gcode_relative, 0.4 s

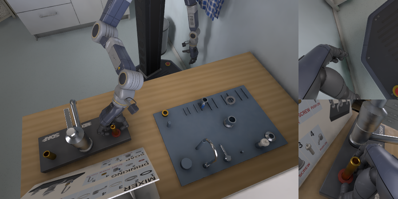R 452 -605 844, 33 -9 -94, -26 -97 0, 27, tips 16 18 107, 17 76 108, 6 43 74, -10 41 66, -21 39 60. L 82 239 436, -49 0 -87, -87 0 49, 96, tips 15 12 123, 21 -106 124, 4 -106 125, -13 -107 122, -28 -104 102. Base. Camera 720 -631 1505, -40 30 -86, 60 80 0

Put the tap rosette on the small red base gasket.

T1 G91 G1 X-0.2 Y0.6 Z45.8 A0.0 B0.0 C0.0 S27.3
